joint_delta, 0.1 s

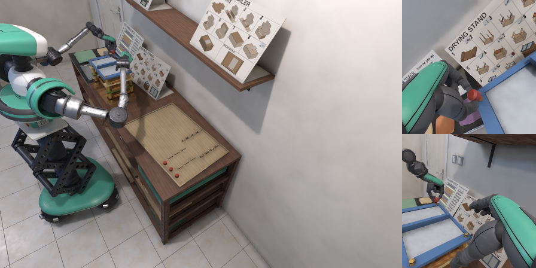R joints 64 51 -45 110 -100 47 -150, 530 -55 393, 10 64 -77, 84 36 41, 96, tips 15 -12 123, 21 106 124, 4 106 125, -13 107 122, -28 104 102. L joints 68 27 -26 65 43 -79 -3, 683 261 293, 4 0 -100, -97 25 -4, 7, tips 15 -31 124, 16 -60 125, 7 -45 63, -10 -43 56, -22 -42 51. Torso joints 299. Base. Camera -250 -1229 1191, 59 36 -72, 62 -77 12

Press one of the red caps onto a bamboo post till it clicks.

Rt500500500i500500500m500500500r500500500l500500500 L502498496494495500503493t501491498i501509497m500500500r500500500l500500500 B500500500
